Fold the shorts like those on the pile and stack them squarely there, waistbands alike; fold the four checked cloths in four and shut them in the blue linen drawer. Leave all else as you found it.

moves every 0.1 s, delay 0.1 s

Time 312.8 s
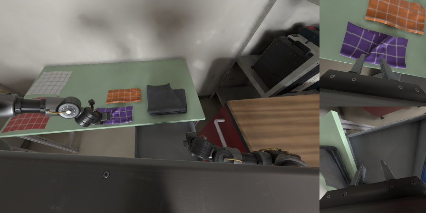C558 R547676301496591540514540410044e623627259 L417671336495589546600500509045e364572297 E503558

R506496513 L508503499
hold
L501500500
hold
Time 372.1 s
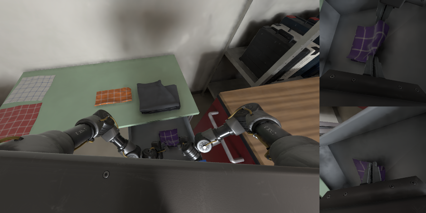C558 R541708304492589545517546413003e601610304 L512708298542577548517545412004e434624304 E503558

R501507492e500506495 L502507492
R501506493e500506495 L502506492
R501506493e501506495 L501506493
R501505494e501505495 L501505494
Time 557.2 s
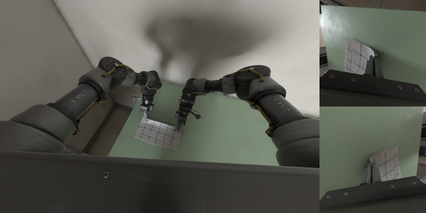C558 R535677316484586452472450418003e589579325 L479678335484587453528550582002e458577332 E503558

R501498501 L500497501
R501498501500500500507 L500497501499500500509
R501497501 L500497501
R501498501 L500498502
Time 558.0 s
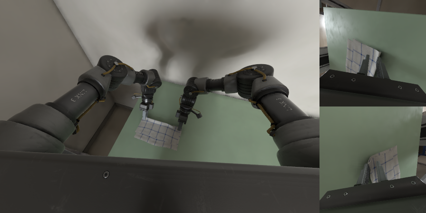C558 R536676316484587453472450418021e590578325 L479676336484587453528550582021e458576332 E503558

R509498498501500499500 L491498504501500499500
R511498497502500499500 L489498504502500499500
R512497497 L488497505
R512496496502500500507 L488497505502500500507
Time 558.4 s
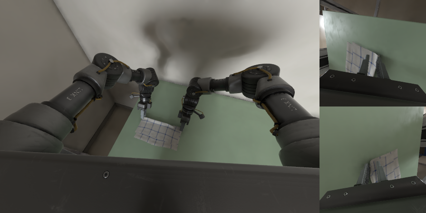C558 R540675315484588455471452417021e594577324 L475675337484588455529548583021e454574334 E503558

R511495497502500499500 L488495504502500499500
R509494497503500499500 L488494503503500499500e481488505
R508491496504500499500 L488491503504500499500
R507489495504500499500 L488489503504500499500
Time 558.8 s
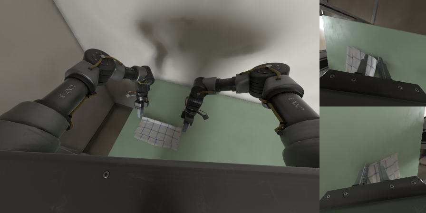C558 R544673314485589458471455415028e599575323 L471673339485589458529545584028e448571335 E503558

R507487495504500498500 L488486502504500498500
R506486495504500498500 L488486501504500498500
L492490501
R501496498 L496496500
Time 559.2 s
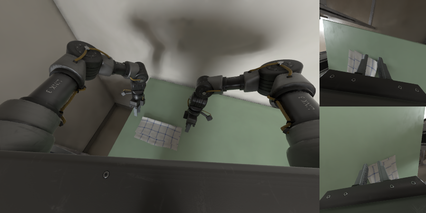C558 R546668312487592463470461413028e604571322 L466668340487592463530539587028e438565336 E503558

hold
hold
hold
R497497502500497502500 L501497495501503498500
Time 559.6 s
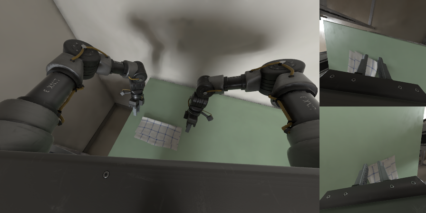C558 R546667312487592463470461413028e605571322 L466667340487592463530539587028e436564336 E503558

R494495504501493503505 L503495489502507497504
R491493505501490504500 L505493485503510496500
R491492505500489505500 L506492483504511495500
R490492506500488506500 L506492482504512494500
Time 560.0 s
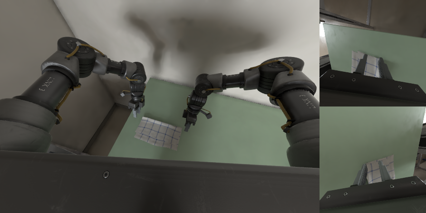C558 R544665314487592463480461410033e603569323 L467665336488594467540535585032e434562337 E503558

R489493507501487506505 L507493481504513494506
R488494507501486506500 L508494481504514494500
R487496507501485506500e484492506 L509496481504515494500
R486498508501485507500 L510498481503516494500
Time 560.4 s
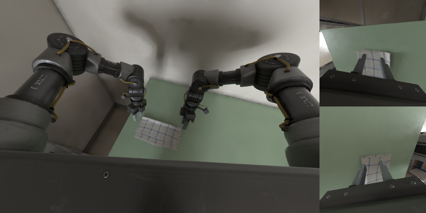C558 R540663316486591461500460408038e599567325 L470663329490596475558526577038e429559337 E503558

R485499508501484508500 L510500481502518495500
R485500509501483509500 L511501481503519496500
R484500509502483509506 L512501481503519496506e512499501
R484500509502483509500 L513500480503519496500e513499501
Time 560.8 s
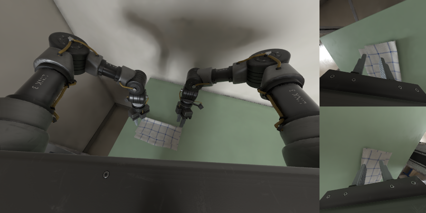C558 R534663320485590459525463411038e592566327 L474663321491598481576519562038e431559337 E503558

R483500509502482509500 L513500481503520495500e515499501
R483501510502482509500 L514501481503520495500
R482501510502482509500 L514501482503520495500
R482502509501482509500 L515501481503520496500
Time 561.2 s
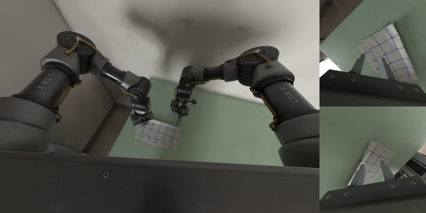C558 R527663324485589457550470419044e585565329 L480663314493599487591512539044e436559337 E503558

R482502508501482509500 L515501482503520496500
R482501507502482509500 L515501483503520496500
R482502507502482509506 L516502483503520495506
R482503506502483509500 L516503483503519496500
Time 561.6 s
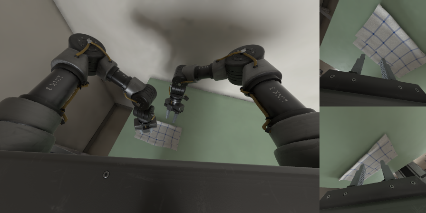C558 R520663327485588455572479434044e575565330 L485664307496600493599505513044e444560337 E503558

R481505506502484509500 L516505483503518497500
R480509505502485509500 L517509483503518498500e528509496
R480512505502485509500 L518512483502517499500e530511494
R483515503502486508500 L516515486502516499500e525514494
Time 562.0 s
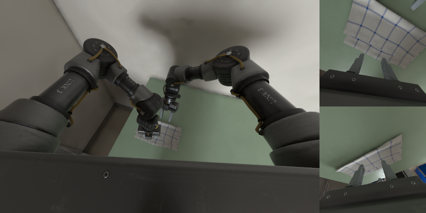C558 R513666329484587453587490451050e565565330 L492666300499600497599501488050e453563336 E503558

R486515502502487507500 L512516489502515499500e519515494
R491516498502490505500 L506518493502511499500
R494516496501494504500 L503518498501507499500e499521496
R497517493501497502500 L501520500500504499500e489528496
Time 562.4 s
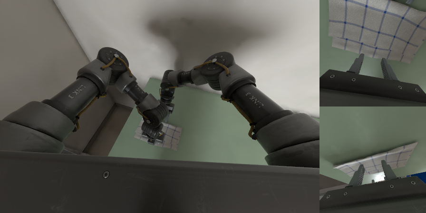C558 R508672329484587452594499466050e557570328 L496673296499600500595501470050e461569333 E503558

R497516493 L500520500500502500500e490526496
R498511494 L500514500
hold
hold
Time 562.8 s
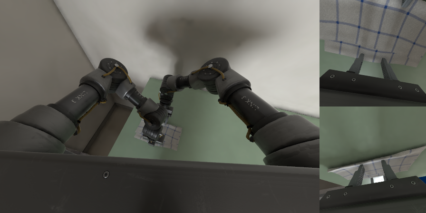C558 R507677327484587453595500468050e555574327 L496679296499600500595501468050e459578332 E503558

hold
hold
R500500500 L500501500
R500502499 L500502500
R499504498 L500503499
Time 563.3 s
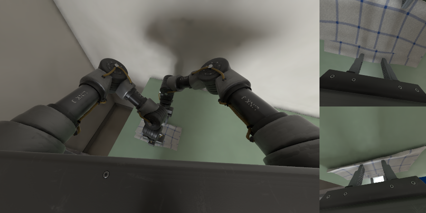C558 R507678327484587453595500468050e555574327 L496680296500600500595501468050e458578332 E503558

R499505497 L500503499
R499504497 L500503499
R499504498 L500503500
R499503498 L500503500
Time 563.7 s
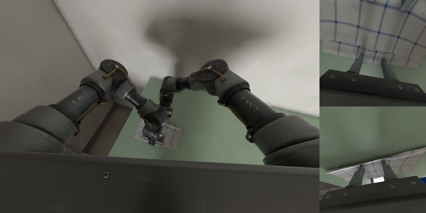C558 R506679326484587453595500468050e555575326 L496681296499600500595501468050e458579332 E503558

R500503498 L500503500
R500503498
R500503499
hold
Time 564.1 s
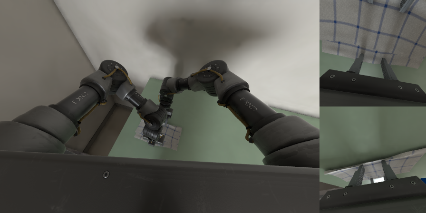C558 R506680326484587453595500468050e555576327 L496681296500600500595500468050e458579332 E503558

hold
R500502499
hold
hold
R500502499500500500495 L500502500500500500495
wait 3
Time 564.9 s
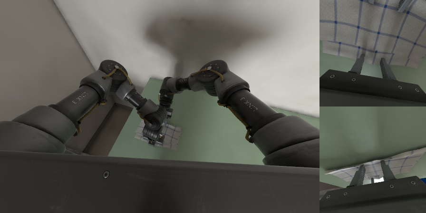C558 R506680325484587453595500468045e555576327 L496681296500600500595500468045e458579332 E503558

R500502500500500500495 L499502500500500500494
hold
R500503500
hold
R500503499500500500494 L499503500500500500495
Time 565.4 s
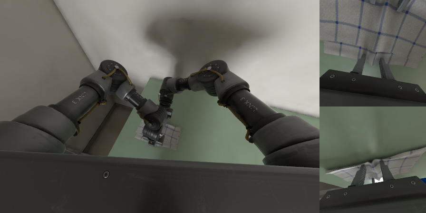C558 R506680326484587453595500468041e555576327 L496681296500600500595500468039e458579332 E503558

hold
R501502500
L500502501
R500503500500500500495 L500502501500500500495
hold
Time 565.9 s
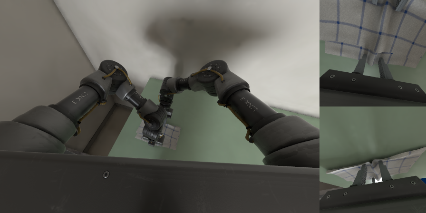C558 R506680326483587453595501468035e555576327 L496681296500600500595500468034e458579332 E503558

hold
L499503500
R500502500500500500495 L499503500500500500495
hold
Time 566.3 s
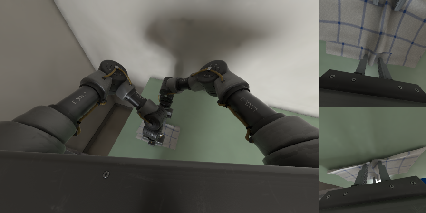C558 R506680326483587453595501468026e555576327 L496681296500600500595500468025e458580332 E503558

hold
R500503499 L500502501
R500503499500500499494 L500502501500500500494
hold
R501502500
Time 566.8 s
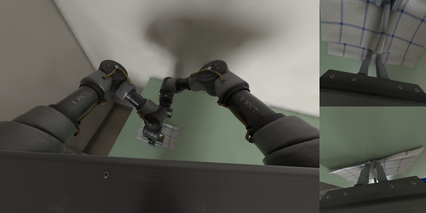C558 R506680326484587453595500468020e555576327 L496681296500600500595500468019e458579332 E503558

L499503500
R501503500500500500495 L499503500500500500495
L499502500
hold
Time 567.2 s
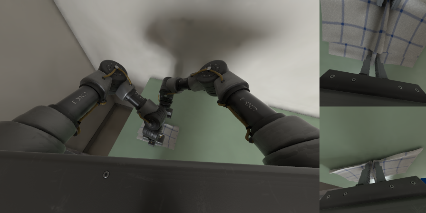C558 R506680326484587453595500468016e555576327 L496681296500600500595500468014e458579332 E503558

hold
R501503499500500500492 L500503500500500501493
R501503500500500500492 L500503500500500501493
L500502500500500500495
L500502500500500500495
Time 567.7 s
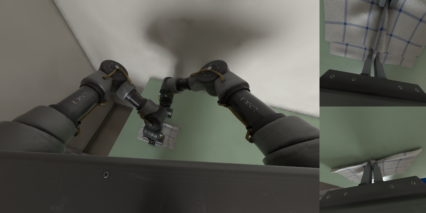C558 R506680326483587453595501468007e555576327 L496681296499600500595501468009e458580332 E503558

L499503501500500500495
hold
R500502500
L499502500
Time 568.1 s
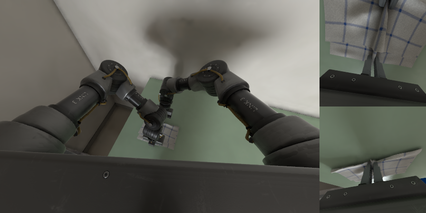C558 R506680326483587453595501468007e555576327 L496681297500600500595500468009e458579332 E503558

R500503500
hold
L499503500
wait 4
L499502501
R500502500
hold
L500503500
R500503500
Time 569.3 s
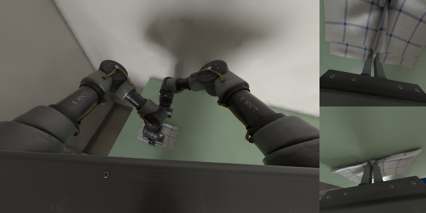C558 R506680325484587453595500468007e555576327 L496681296500600500595500468009e458579332 E503558

hold
L499502500
hold
hold
L500503500
R500502500
hold
hold
R500503500 L499502500
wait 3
